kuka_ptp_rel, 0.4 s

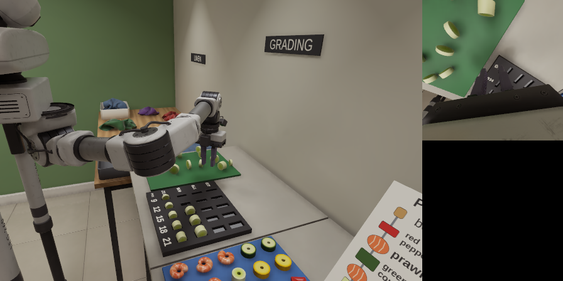R joints 55 99 -82 108 -79 95 8, 709 -2 91, -1 0 -100, 72 -70 0, 25. Torso joints 636. Base. Camera 408 -770 492, 35 87 -36, 93 -36 3

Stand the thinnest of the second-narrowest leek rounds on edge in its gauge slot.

PTP_REL {A1 -14.84, A2 -0.66, A3 -2.42, A4 -18.58, A5 -2.82, A6 0.64, A7 -24.82}
